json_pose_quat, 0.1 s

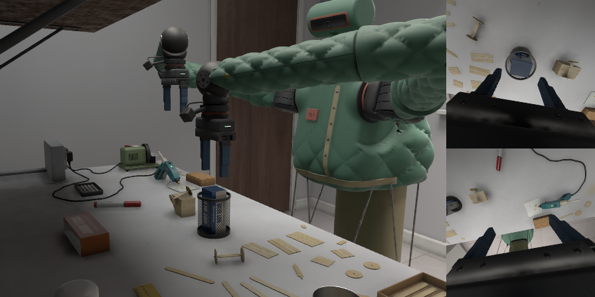R 610 -199 287, 0 0 -100, 0 -100 0, 110. L 669 150 162, 0 0 -100, 0 -100 0, 75. Camera 1122 908 353, -53 -84 -16, -85 53 1
{"right": {"position": [0.610, -0.199, 0.287], "rotation": [0.000, 1.000, 0.000, -0.001], "gripper": 0.110}, "left": {"position": [0.669, 0.150, 0.162], "rotation": [0.000, -1.000, 0.000, 0.001], "gripper": 0.075}}

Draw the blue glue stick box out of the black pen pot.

{"left": {"position": [0.669, 0.149, 0.140]}}
